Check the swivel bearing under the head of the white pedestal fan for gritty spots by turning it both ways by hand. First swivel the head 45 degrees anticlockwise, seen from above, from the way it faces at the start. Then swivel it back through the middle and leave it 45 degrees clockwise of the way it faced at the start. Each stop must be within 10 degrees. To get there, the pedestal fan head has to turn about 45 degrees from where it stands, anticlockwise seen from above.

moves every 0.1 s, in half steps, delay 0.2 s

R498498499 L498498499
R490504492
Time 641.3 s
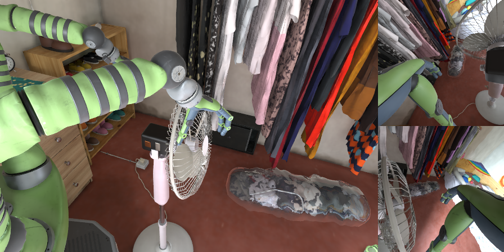C538 R515608376500600500590500543118t515472641i523610644m506610644e418563305 L444629473500600500410500457118t515527641i523390644m506390644e325561459

R477512481498502499500
R460522465494504500500
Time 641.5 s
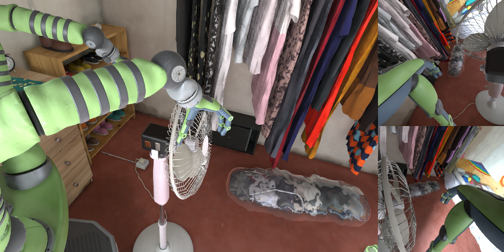C538 R514608376500600500590500543118t515472641i523610644m506610644e418563305 L444629473500600500410500457118t515527641i523390644m506390644e325561459

R445532453492506499500
R431542446489506500500
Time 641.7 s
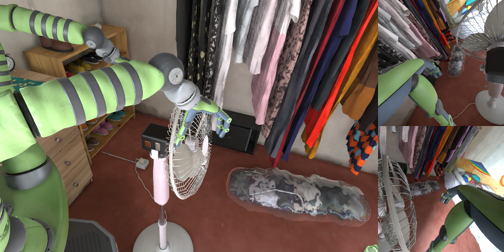C538 R512610373500600499591501542118t515472641i523610644m506610644e415563302 L444629473500600500410500457118t515527641i523390644m506390644e325561459

R420552440489508500500
R412558439487508499500
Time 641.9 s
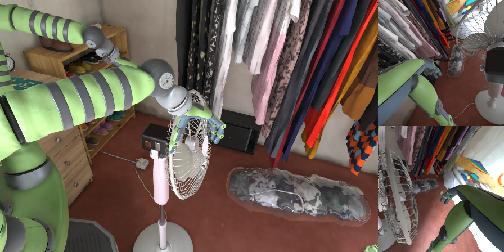C538 R506613369500600496591501540118t515472641i523610644m506610644e410562299 L444629473500600500410500457118t515527641i523390644m506390644e325561459

R409562442487510499500
R408566450485510499500
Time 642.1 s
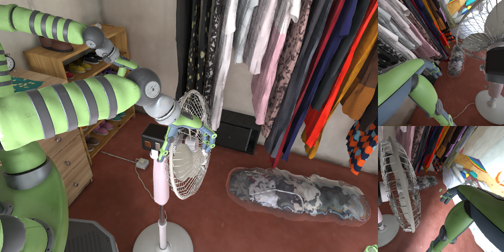C538 R499618363500600492592503538118t515472641i523610644m506610644e403562294 L444629473500600500410500457118t515527641i523390644m506390644e325561459

R407572458485510499500
R407578469485510501500
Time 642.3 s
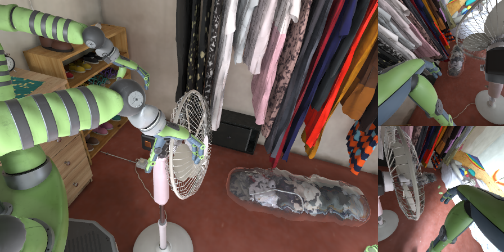C538 R491624358501599488594504535118t515472641i523610644m506610644e397562290 L444629473500600500410500457118t515527641i523390644m506390644e325561459

R409582476485510501500
R414588491483510500500
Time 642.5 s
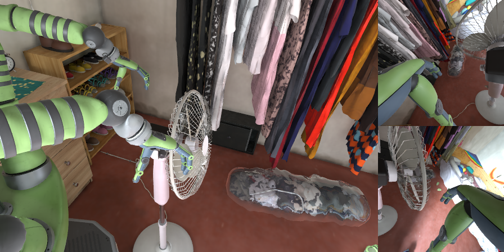C538 R483631355501599484595505532118t515472641i523610644m506610644e392563287 L444629473500600500410500457118t515527641i523390644m506390644e325561459

R420594502483510500500
R430600521483510500500
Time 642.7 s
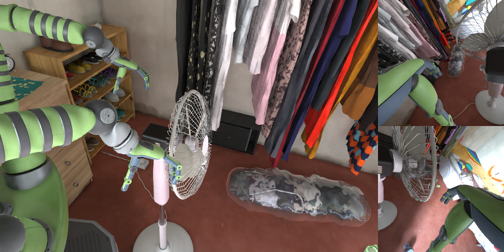C538 R476638353500598479596506529118t515472641i523610644m506610644e389563285 L443629473500600500410500457118t515527641i523390644m506390644e325561459

R442604534485512501500
R455604551485510499500
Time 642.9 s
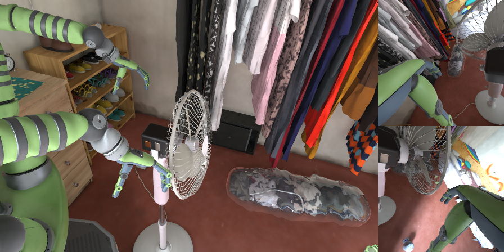C538 R469647354500597474596507526118t515472641i523610644m506610644e390563287 L443629473500600500410500457118t515527641i523390644m506390644e325561459

R468602563485510499500
R481594568487508499500
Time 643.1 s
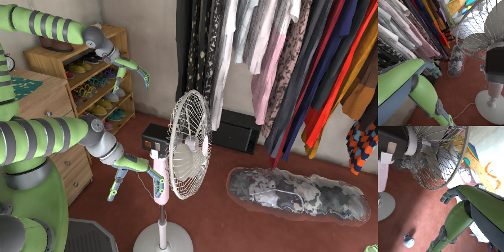C538 R465656358499595470597508522118t515472641i523610644m506610644e397561291 L443629473500600500410500457118t515527641i523390644m506390644e325561459

R490582567489508500500
R496564556492506499500
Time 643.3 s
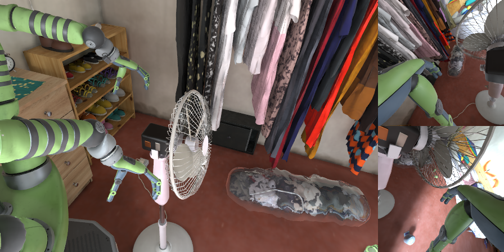C538 R463665363498594466598509519118t515472641i523610644m506610644e407561300 L444629473500600500410500457118t515527641i523390644m506390644e325561459

R500546545
R499528530498502499500
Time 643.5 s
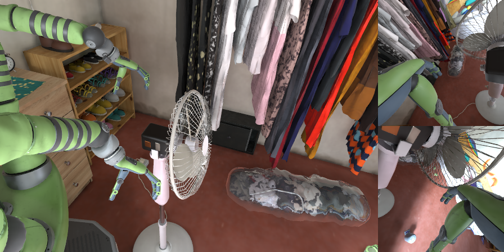C538 R463671369498593463598509517118t515472641i523610644m506610644e416562308 L444629473500600500410500457118t515527641i523390644m506390644e325561459

hold
R499504504
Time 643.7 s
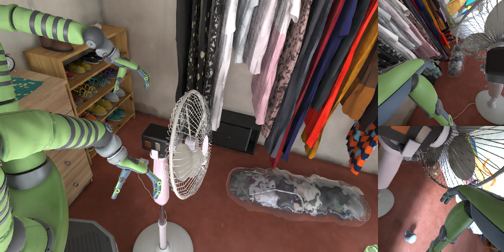C538 R463674372498592462598509516118t515472641i523610644m506610644e420563312 L444629473500600500410500457118t515527641i523390644m506390644e325561459

hold
hold
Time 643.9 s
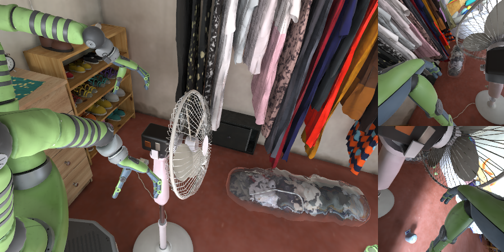C538 R463675372497592462598509516118t515472641i523610644m506610644e421563313 L443629473500600500410500457118t515527641i523390644m506390644e325561459

hold
hold
R499498497
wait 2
R505498498 L501510498500502500500
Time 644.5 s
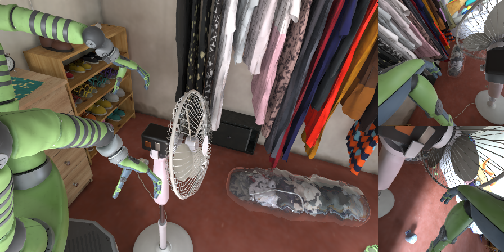C538 R463675372497592462598509516118t515472641i523610644m506610644e421563313 L444629473500600500410500457118t515527641i523390644m506390644e325561459

R512498496503498499500 L502526501499506497500
R525500497505494498500 L504544501499510497500
R533500498508492497500 L506554502498512495500
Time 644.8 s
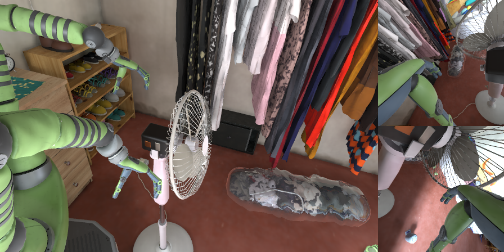C538 R463675372497592462598509516118t515472641i523610644m506610644e421563313 L444630473500600500410500457118t515527641i523390644m506390644e325562459

R540502500510490497500 L506566502498514495500
R548502503510488497500 L507574505496516494500
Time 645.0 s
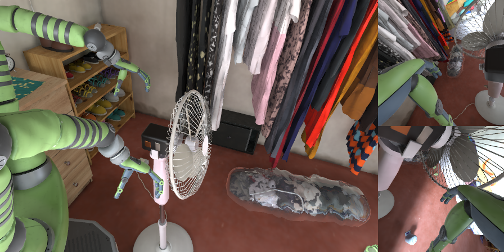C538 R466675372499593464598508517118t515472641i523610644m506610644e421563312 L444634473501600499408501460118t515527641i523390644m506390644e326562459

R559502508512486496500 L507580505496518494500
R570502512515484495500 L507580505496518494500
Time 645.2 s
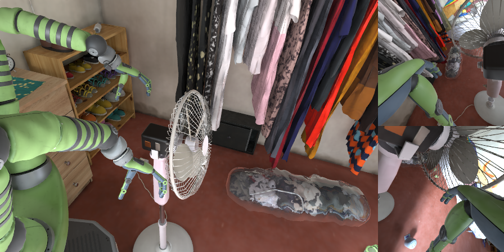C538 R470675372500594466598507521118t515472641i523610644m506610644e421563311 L445640474502600498407502464118t515527641i523390644m506390644e327562460

R576500518517484494500 L509580504496516494500
R576500525517484494500m500502499 L509580504496516494500
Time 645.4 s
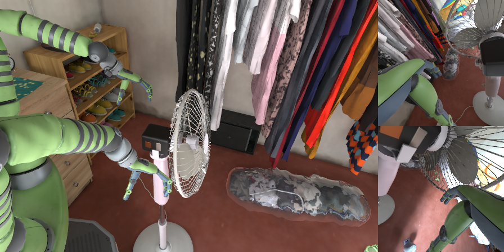C538 R475676373503595469597505525118t515472641i523610644m506609644e422564310 L446647474504600497405503470118t515527641i523390644m506390644e329562461

R574498530517482494500m499503499 L512580502496516494500
R572498536517482494500 L513580505498518495500
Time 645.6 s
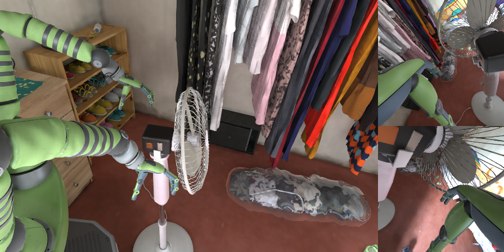C538 R482676376506596474595502530118t515472641i523610644m507609644e423565310 L447654474505600495403504474118t515527641i523390644m506390644e333562463

R568496541519482494500m499504499 L516580504498518495500
R562496545519482494500 L518576505498516495500
